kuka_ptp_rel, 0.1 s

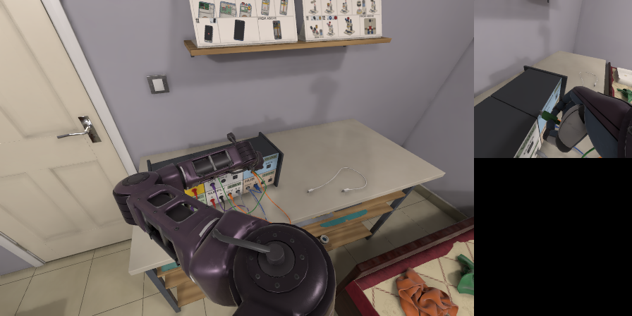R joints 75 8 101 115 -41 -55 6, 272 -597 1031, 52 -28 -81, -61 -78 -12, 0, tips 15 30 91, 16 45 92, 5 38 52, -8 36 47, -19 35 43. Torso joints 769. Base. Head -66 39. Camera 85 -81 1501, 31 -71 -63, -92 -40 0

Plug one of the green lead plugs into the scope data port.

PTP_REL {A1 1.45, A2 1.52, A3 0.76, A4 0.06, A5 -1.30, A6 -3.16, A7 -0.12}
